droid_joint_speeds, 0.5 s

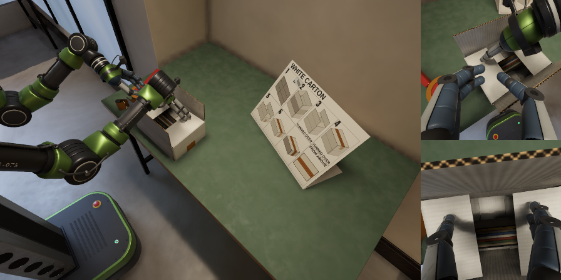R joints -11 26 80 37 -85 90, 676 -47 114, 34 1 -94, 11 -99 3, 126, tips 0 -75 146, 12 74 147, -12 71 148. L joints -6 8 114 52 -94 69, 583 43 209, 61 -32 -72, -47 -88 0, 20, tips 0 19 145, 12 -18 146, -12 -18 147. Torso joints 629. Base. Camera 358 -689 855, 36 46 -81, 78 -62 0

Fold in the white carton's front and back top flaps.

[0.00, 0.00, 0.00, 0.00, 0.00, 0.00, 0.00, 0.000, 0.000, -0.002, 0.000, 0.000, 0.000, 0.000, 0.004, -0.003, -0.45, -0.39, 0.41, -0.45, 0.42, 0.46, 0.84, 0.000, 0.000, 0.000, 0.000, 0.000, 0.000, 0.000, 0.000, 0.000, 0.000, 0.000, 0.000, 0.000]
